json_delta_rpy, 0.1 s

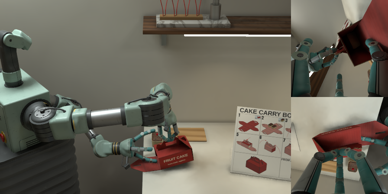R 583 -281 135, 15 -11 -98, -32 94 -15, 2, tips 0 -6 146, 8 3 144, -10 7 146. L 517 -235 90, 70 -71 13, 9 -8 -99, 142, tips 0 80 147, 71 -41 147, -71 -41 146. Base. Camera -366 -1282 1102, 55 68 -48, 78 -63 0

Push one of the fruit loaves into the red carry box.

{"right": {"position": {"x": -3.1, "y": 2.6, "z": 0.7}, "rotation": {"roll": -0.8, "pitch": -1.2, "yaw": 0.0}, "grip": 0.00, "middle": {"middle_x": -0.9, "middle_y": -0.6, "middle_z": 0.5}}}
